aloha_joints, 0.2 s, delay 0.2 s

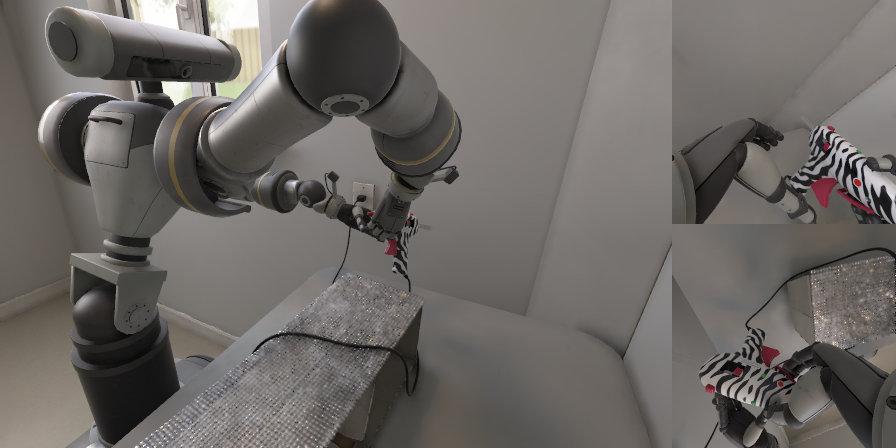R joints 70 129 -66 130 -46 52 -40, 403 -396 252, 70 56 -45, -52 -3 -85, 36, tips 13 14 105, 18 63 105, 4 62 106, -10 56 101, -23 59 92. L joints 85 -4 -87 90 46 -27 111, 465 -359 199, -53 -81 -25, -84 46 27, 81, tips 13 10 103, 18 -89 104, 3 -89 105, -11 -90 102, -24 -88 86. Torso joints 170. Camera -242 -615 516, 82 43 -38, 47 -88 1
[1.490, -0.070, -1.517, 1.574, 0.800, -0.471, 1.937, 1.00, 0.013, 0.010, 0.103, 0.018, -0.089, 0.104, 0.003, -0.089, 0.105, -0.011, -0.090, 0.102, -0.024, -0.088, 0.086, 1.230, 2.250, -1.149, 2.272, -0.794, 0.905, -0.694, 0.45, 0.013, 0.014, 0.105, 0.018, 0.063, 0.105, 0.004, 0.062, 0.106, -0.010, 0.056, 0.101, -0.023, 0.059, 0.092, 0.170]

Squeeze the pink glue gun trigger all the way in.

[1.473, -0.087, -1.515, 1.558, 0.784, -0.462, 1.939, 1.00, 0.013, 0.009, 0.104, 0.018, -0.087, 0.105, 0.003, -0.087, 0.105, -0.011, -0.088, 0.102, -0.024, -0.087, 0.087, 1.230, 2.250, -1.148, 2.271, -0.794, 0.906, -0.695, 0.27, 0.015, 0.045, 0.094, 0.018, 0.048, 0.101, 0.004, 0.048, 0.101, -0.010, 0.055, 0.101, -0.023, 0.060, 0.091, 0.170]
